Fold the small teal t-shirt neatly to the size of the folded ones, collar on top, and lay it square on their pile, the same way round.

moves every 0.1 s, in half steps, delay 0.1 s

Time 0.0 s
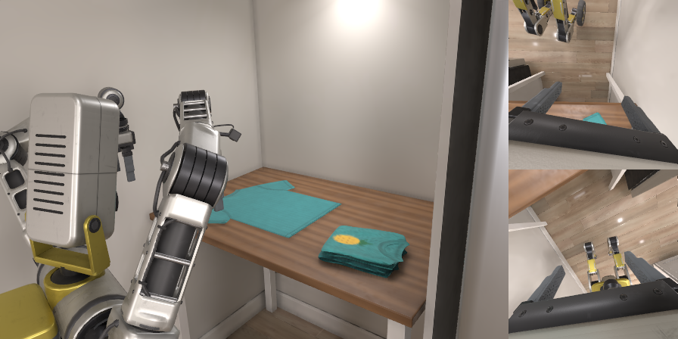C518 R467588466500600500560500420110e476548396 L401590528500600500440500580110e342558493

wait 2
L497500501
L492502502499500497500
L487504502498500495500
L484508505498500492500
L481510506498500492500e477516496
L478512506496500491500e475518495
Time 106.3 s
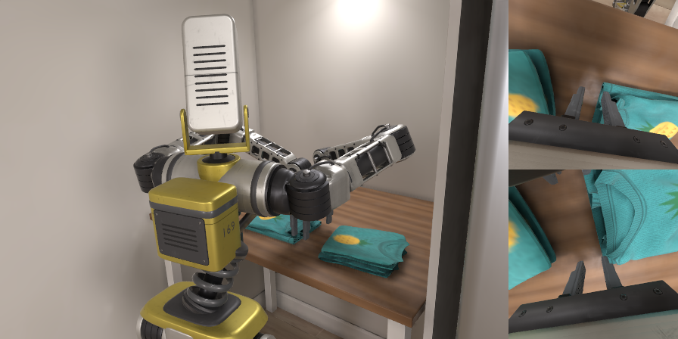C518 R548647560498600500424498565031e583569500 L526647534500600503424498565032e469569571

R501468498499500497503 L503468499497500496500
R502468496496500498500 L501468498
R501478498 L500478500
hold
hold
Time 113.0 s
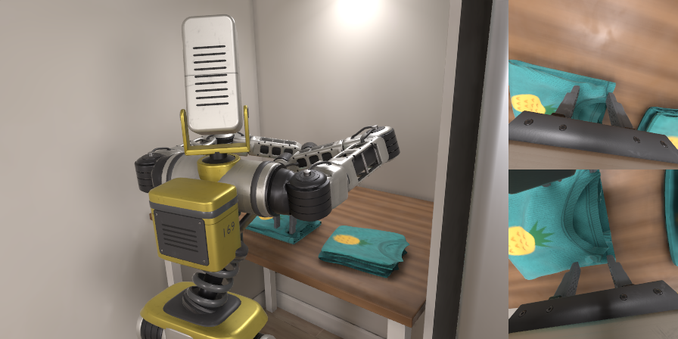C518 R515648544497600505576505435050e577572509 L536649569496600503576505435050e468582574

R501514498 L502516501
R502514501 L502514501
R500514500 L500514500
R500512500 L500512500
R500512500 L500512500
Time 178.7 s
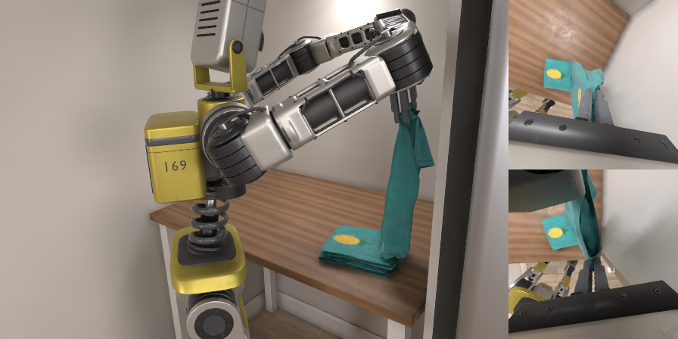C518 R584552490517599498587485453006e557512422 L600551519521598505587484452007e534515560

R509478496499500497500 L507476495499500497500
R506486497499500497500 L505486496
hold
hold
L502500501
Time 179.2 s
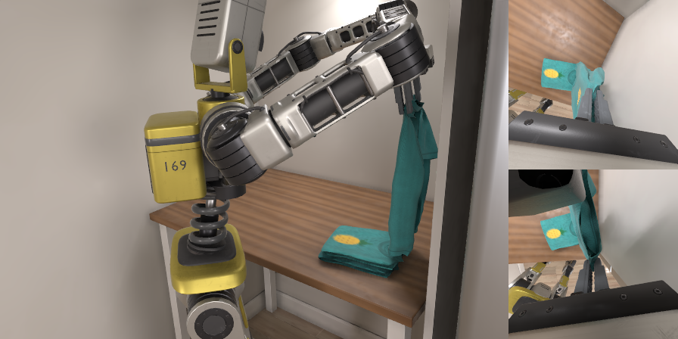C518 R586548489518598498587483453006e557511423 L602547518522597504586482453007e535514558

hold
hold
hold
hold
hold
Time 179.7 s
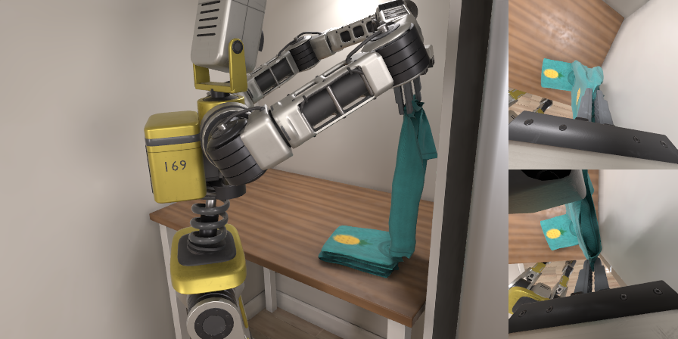C518 R586548489518598498587483453006e557511423 L602547518522597504586482453007e535514558

hold
hold
hold
hold
hold
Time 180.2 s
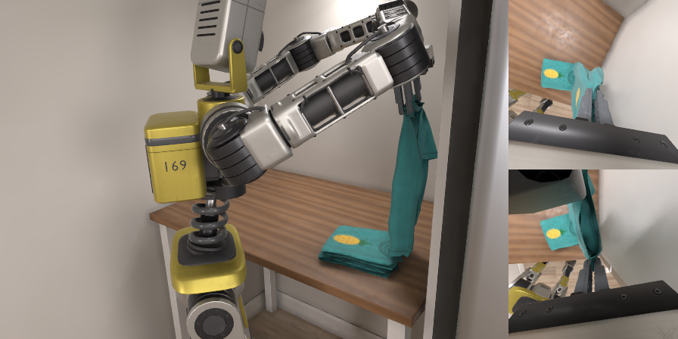C518 R586548489518598498587483453006e557511423 L602547518522597504586482453007e535514558

hold
hold
hold
hold
hold
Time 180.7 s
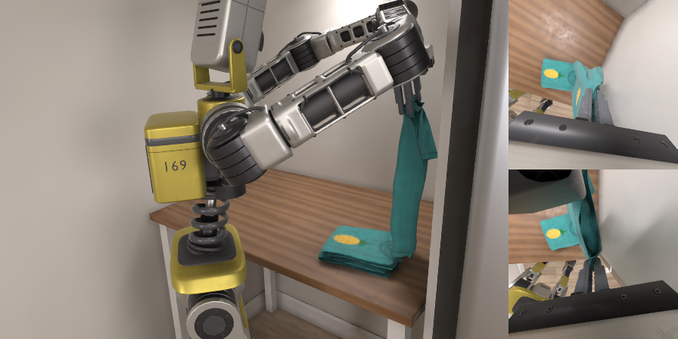C518 R586548489518598498587483453006e557511423 L602547518522597504586482453007e535514558

hold
hold
hold
hold
hold
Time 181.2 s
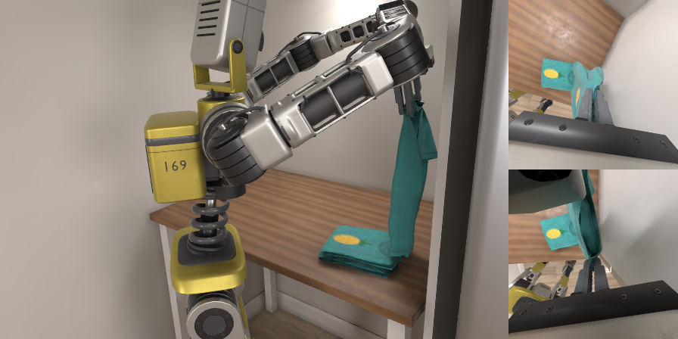C518 R586548489518598498587483453006e557511423 L602547518522597504586482453007e535514558

hold
hold
hold
hold
hold
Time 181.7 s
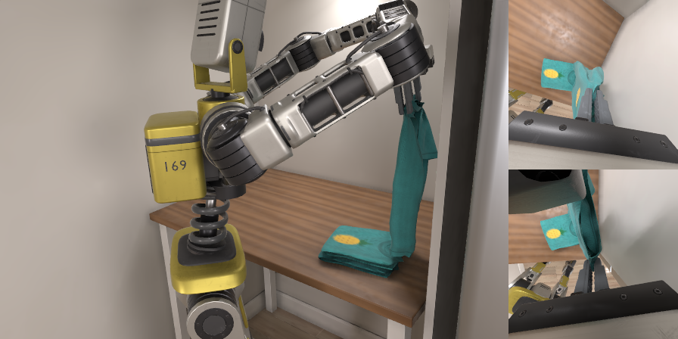C518 R586548489518598498587483453006e557511423 L602547518522597504586482453007e535514558

hold
hold
hold
R513498493497500494500 L513500493497500494500
R527498485493500487500 L525500484493500487500
R530500482492500486500 L528500481492500486500
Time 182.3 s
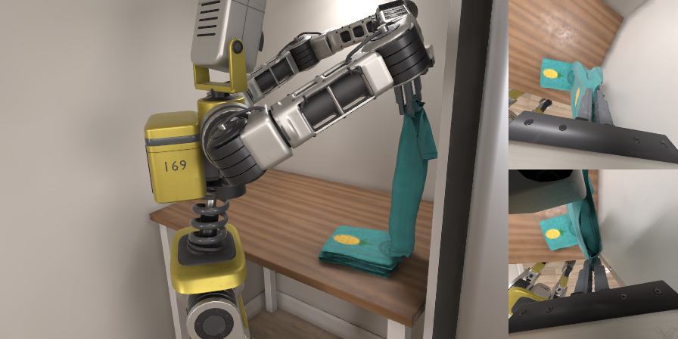C518 R588548488521598496586479453006e557511422 L603547517525597502586479453007e535515558

R528500483492500486500 L528500483492500486500
R524498486491500484500 L526502487493500484500
R523498487491500484500 L522502489493500484500
R519500490493500484500 L519502490490500485500
R516500491493500484500 L518502492490500485500
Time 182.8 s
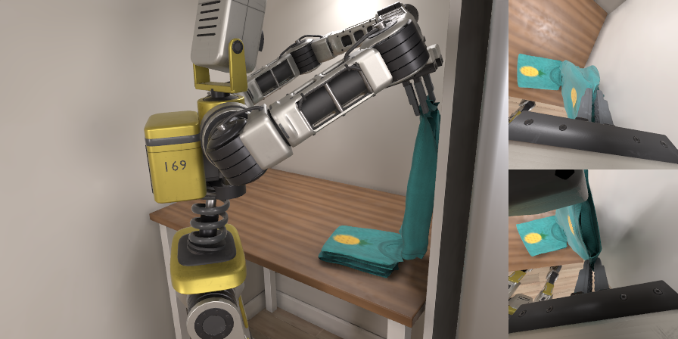C518 R595548484534593489582464456006e556509422 L610547513538592495582464455007e535517559

R513500493493500484500 L515502494493498484500
R509502496492500486500 L509504496494500485500
R504506497 L504508497493502492500
R501512498 L502514501
R503520499498502499500 L500520500497500501500e499504506
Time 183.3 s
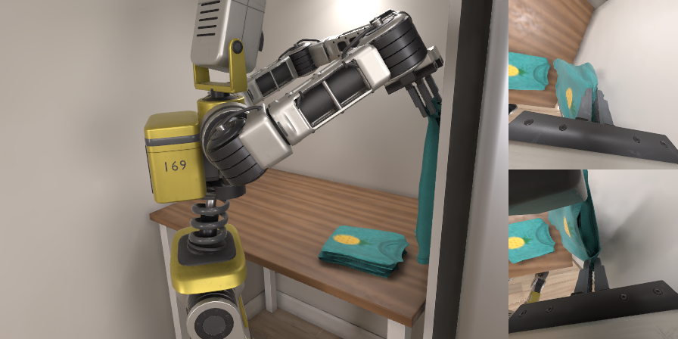C518 R597549483544588484578453458006e556509422 L613549512547587489577453458007e534520564

R500524500497502501500 L501524498e497502505
R499524502 L500522500497502501500e502508505
R499520502 L497518501496502503500
R495514502499500502500 L494514503498502504500
R489508503501502503500 L490508506
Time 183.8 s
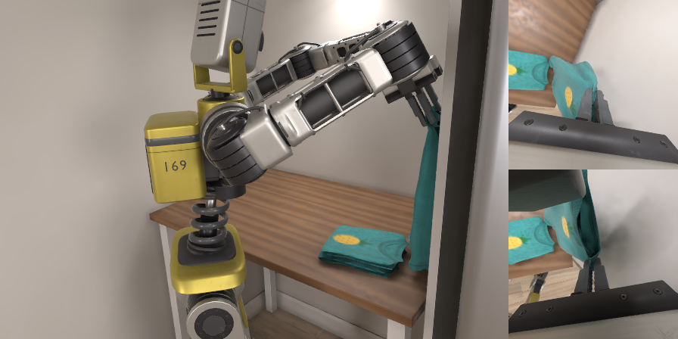C518 R597555483543588482578453458006e557511423 L613555512546588487578453458007e534522565

R481504510501502503500 L482504508500502504500
R476504514501500503500 L476504514
R472504517501500503500 L471504516500500504500
R469504519500500504500 L470504518500500504500
R467504518500500504500 L468504517500502504500
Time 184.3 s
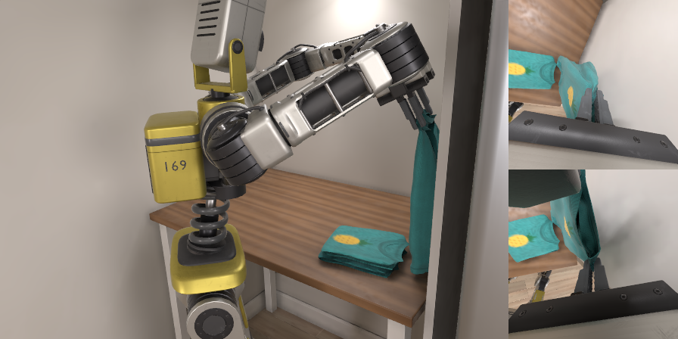C518 R590557487540590482579456457006e556511425 L606556515542590486579456457007e531523571

R470504518503500504500 L470504518500502504500
R471506516501500503500 L472506517
R473508515501500503500 L473508515501500503500
R474510513501502503500 L473510515500500504500
R474510513 L474510513
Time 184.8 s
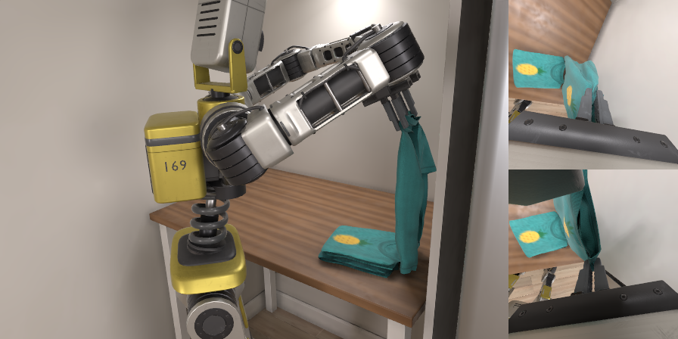C518 R583558490538591483580459457006e556511428 L599558519540591486580458457007e526524577

R473512515501500503500 L474512513
R472512517 L473512515501500503500
R473514515501500503500 L472514517500502504500e480500519
R473514515 L473514515
R473516515501500503500 L473514515501500503500
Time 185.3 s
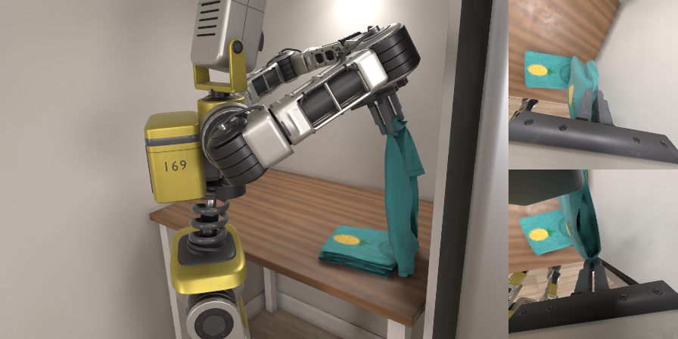C518 R576562494536592483581461456006e556512432 L592561523537592486581461456007e521525583

R473516515e496498516 L473516515500500504500
R473516515501500503500 L473518515
R473514515 L473516515
R484510509499500502500 L484510509
R495504502499500502500
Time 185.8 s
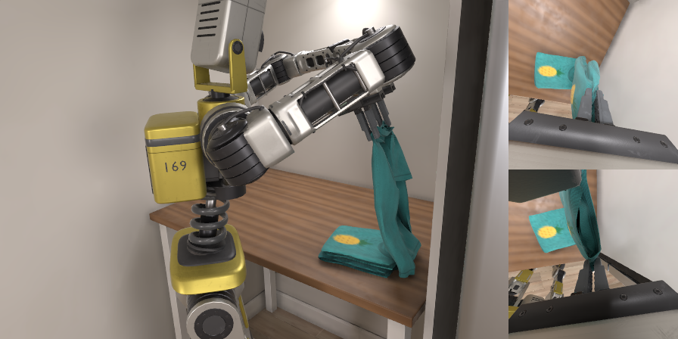C518 R569566498534593483582462456006e555512435 L585565527535592485581462456007e516527587

L500500500501500503500
hold
hold
L500500500
hold
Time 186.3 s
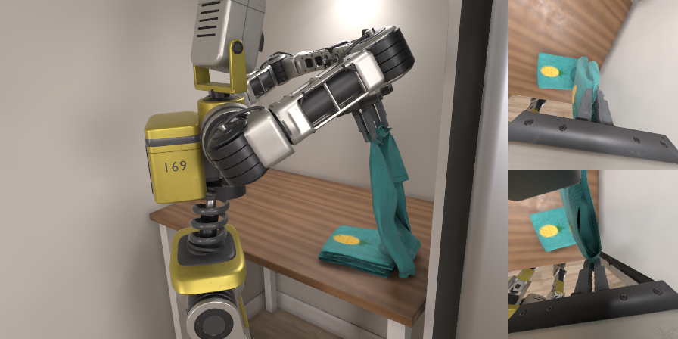C518 R569566498533593483582463456006e555512435 L584565527534593486582463456007e517527587

R500500500
hold
hold
hold
hold
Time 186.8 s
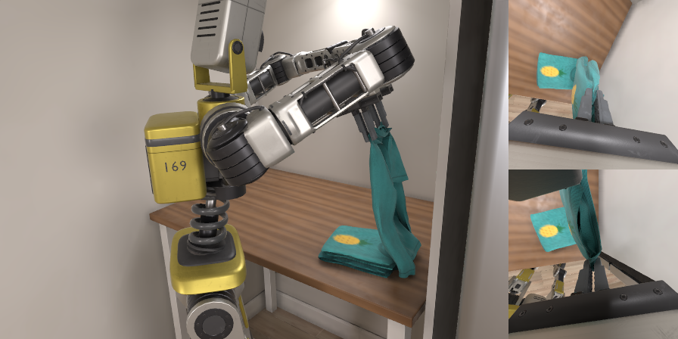C518 R569566498533593483582463456006e555512435 L585566527534593486582463456007e517527587

hold
hold
hold
hold
hold
hold
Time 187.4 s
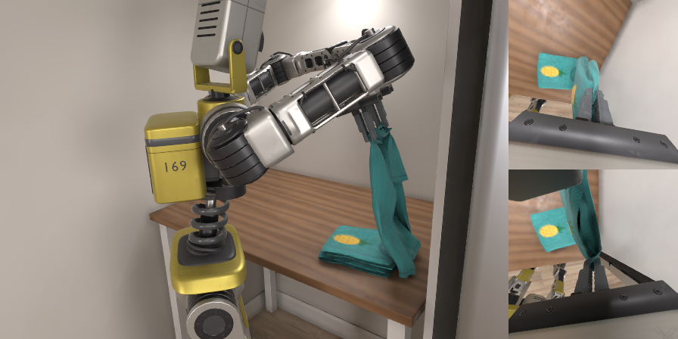C518 R569566498533593483582463456006e555512435 L585566527534593486582463456007e517527587

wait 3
R490512506 L490510506
R479522513502500501500 L478522511
R473528515 L473528515499500502500
R474526513501500503500 L473528515
R474528513501500503500 L474528513501502503500
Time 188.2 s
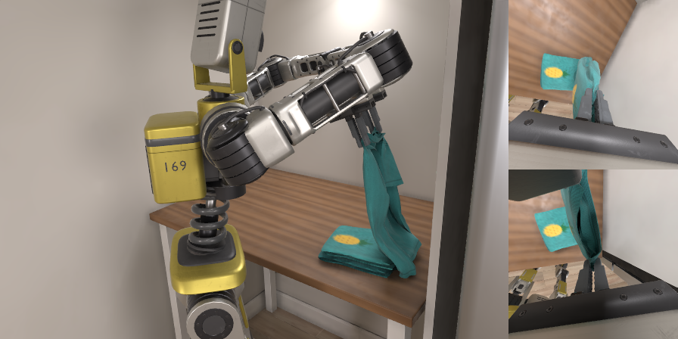C518 R564571501532593484582464456006e556514438 L579571530534593485582463456007e513530591

R473528515 L476528514500502504500
R476526514501500503500 L476526514500500504500
R476526514 L474526513501500503500
R474526513501500503500 L474526513501500503500
R474528513502500501500 L474528513
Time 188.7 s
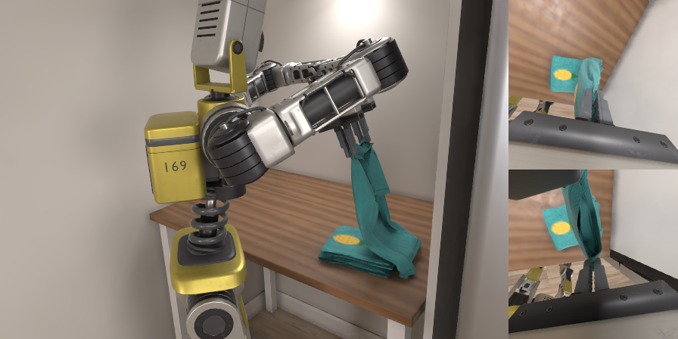C518 R557579505530594485583466455006e555517443 L573578534531594485583466455007e507534595

R474528513504500502500 L474528513501500503500
R474526513 L476526514
R475526516501500503500 L476526514501502503500
R475526516 L473528515500502504500
R474526513501500503500 L473528515e476508510
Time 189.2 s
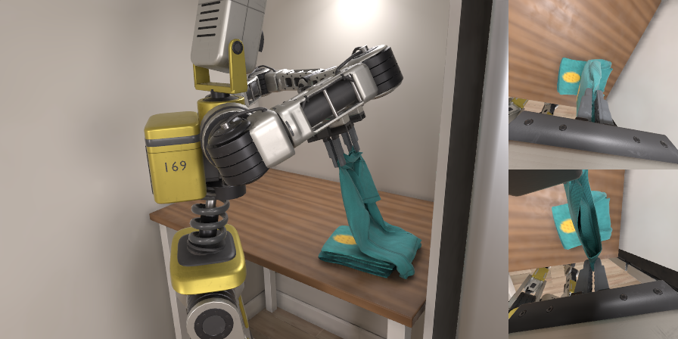C518 R550586509529595486583468455006e555520449 L566586537528595485583468454007e501538598

R477526513 L477524513e477504508
R486516508502500501500 L485514506
L495504504
L500500500501500503500
hold
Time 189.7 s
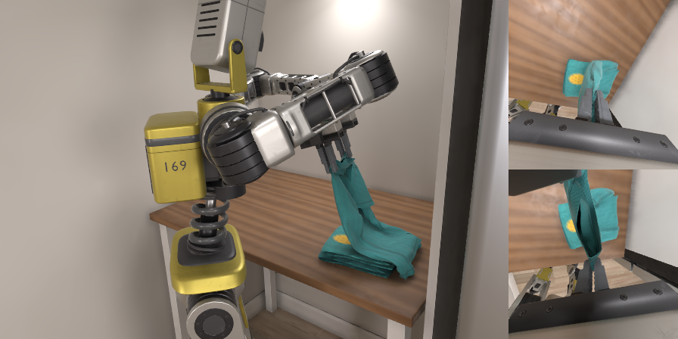C518 R547589510528595487584469455006e555522451 L563589539527595486584470454007e498539599

R498500499 L500500500500500500500
hold
R500500500
hold
L501500498
R501500498 B500500502
R502500496500502500500 L502500496 B500500505
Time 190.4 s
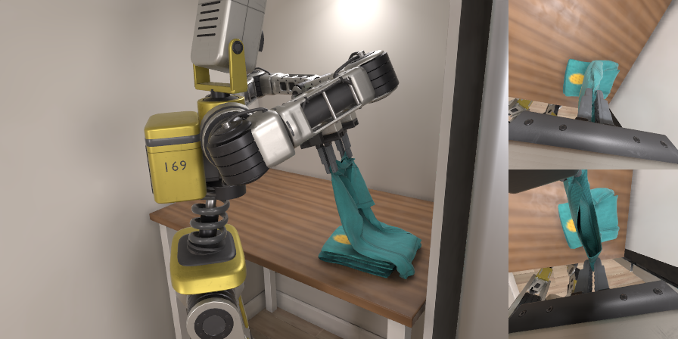C518 R547589510528595487584469455006e555522451 L563589539527595485584469455007e498539599

R502500496 L505500496500502500500 B500500508
R503500495500502500500 L506500494 B500500511
R504500493500502500500 L507500492500502500500 B500500513
R503500490500504500500 L509500489500504500500 B500500515
R505500487500506500500 L511498483500506500500 B500500517
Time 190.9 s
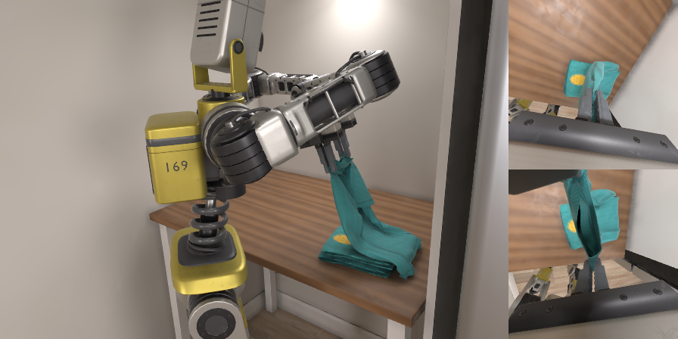C518 R546589512528595487584469456006e556522453 L561589541527595486585469456007e495538600

R508500486500506500500 L512498482500506500500 B500500519
R509500484500506500500 L513500480500506500500 B500500521
R509500480500506500500 L517500477500506500500 B500500522
R510500478500508500500 L518500476500508500500 B500500523
R512498479500508500500 L519500474500508500500 B500500523
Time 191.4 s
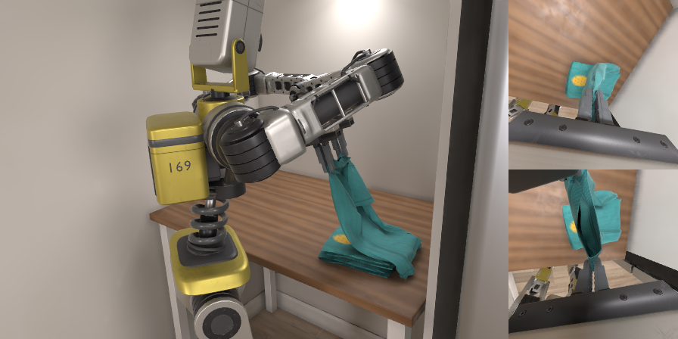C518 R545590513528595488585469458006e560522456 L560589543527595487585470458007e492538599

R512498479497508501500 L520500472498508499500 B500500523
R513500477500510500500 L520500472498508499500 B500500523
R511500476500510500500 L520500472500508500500 B500500522
R511500476500508500500 L520500472500510500500 B500500521
R513500477500508500500 L520500472500510500500 B500500520
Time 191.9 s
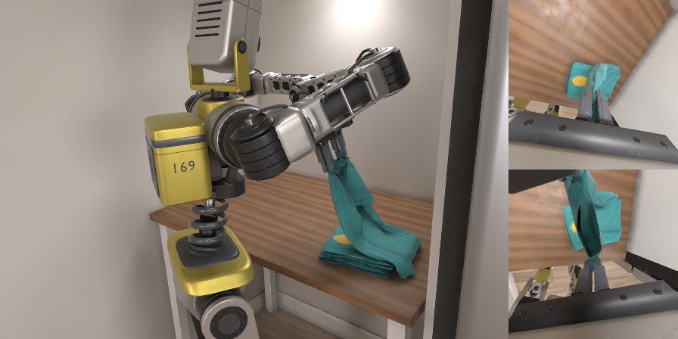C518 R545589513528595488585469458006e564521458 L560589543528595486585469458007e490537597

R512500479500508500500 L519500474500508500500e528490486 B500500519
R509500480500508500500 L518500476500506500500 B500500517
R509500480500506500500 L517498477501506498500 B500500514
R510500482500506500500 L516500479501506498500 B500500512
R508500486500506500500 L514500483500506500500 B500500510
